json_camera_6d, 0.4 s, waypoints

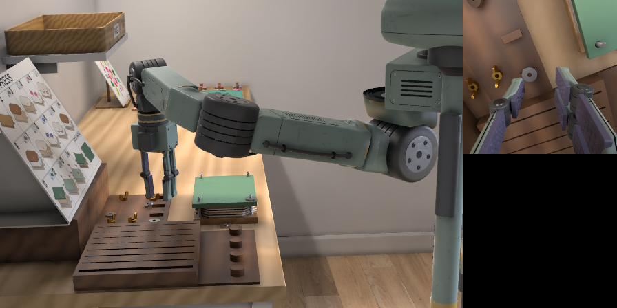R -153 76 1648, 6 96 27, 93 5 -38, 35. Base. Camera 587, -3 -96 -27
{"arm": {"position": [-0.153, 0.076, 1.648], "rotation": [0.373, -0.276, 0.886, 0.926, 0.047, -0.375], "gripper": 0.035}, "base": [0.000, 0.000, 0.000]}

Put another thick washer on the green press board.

{"arm": {"position": [-0.168, 0.101, 1.656], "rotation": [0.333, -0.263, 0.906, 0.942, 0.057, -0.330], "gripper": 0.035}, "base": [0.000, 0.000, 0.000]}
